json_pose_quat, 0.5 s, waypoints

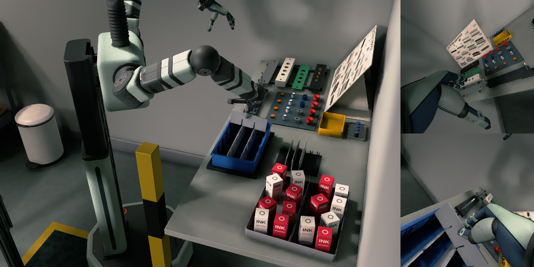R 501 -117 122, -9 12 -99, 33 94 8, 0, tips 12 33 104, 15 45 106, 3 43 104, -11 39 102. L 468 227 345, 0 0 -100, -100 0 0, 81, tips 13 10 103, 18 -89 104, 3 -89 105, -11 -90 102. Base. Camera 114 -1518 1076, 11 80 -58, 99 -16 -3
{"right": {"position": [0.501, -0.117, 0.122], "rotation": [0.054, -0.164, -0.984, -0.052], "gripper": 0.000, "thumb": [0.012, 0.033, 0.104], "index": [0.015, 0.045, 0.106], "middle": [0.003, 0.043, 0.104], "ring": [-0.011, 0.039, 0.102]}, "left": {"position": [0.468, 0.227, 0.345], "rotation": [0.000, 0.707, -0.707, -0.001], "gripper": 0.081, "thumb": [0.013, 0.010, 0.103], "index": [0.018, -0.089, 0.104], "middle": [0.003, -0.089, 0.105], "ring": [-0.011, -0.090, 0.102]}, "base": [0.000, 0.000, 0.000]}

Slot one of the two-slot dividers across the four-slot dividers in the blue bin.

{"right": {"position": [0.501, -0.116, 0.114], "rotation": [0.036, -0.164, -0.985, -0.044], "thumb": [0.012, 0.049, 0.097], "index": [0.016, 0.033, 0.101], "middle": [0.004, 0.040, 0.103], "ring": [-0.010, 0.037, 0.101]}, "left": {"position": [0.469, 0.228, 0.344]}}
